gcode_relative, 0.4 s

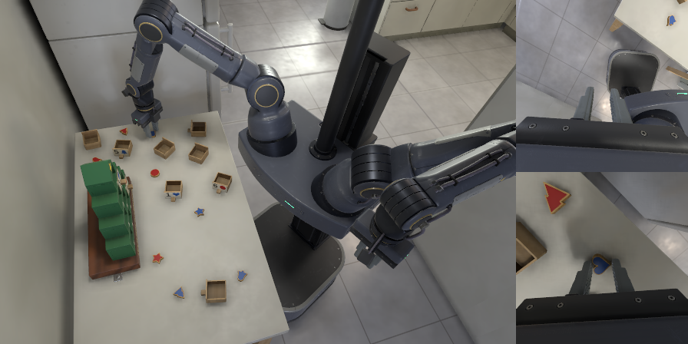R 284 -546 19, 0 0 -100, -95 -32 0, 31. L 236 322 295, 0 0 -100, 0 -100 0, 25. Base. Camera 661 361 1012, -45 -41 -80, -73 68 7

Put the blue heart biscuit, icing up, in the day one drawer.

T1 G91 G1 X0.4 Y-0.7 Z-0.9 A0.0 B-0.1 C0.0 S25.5
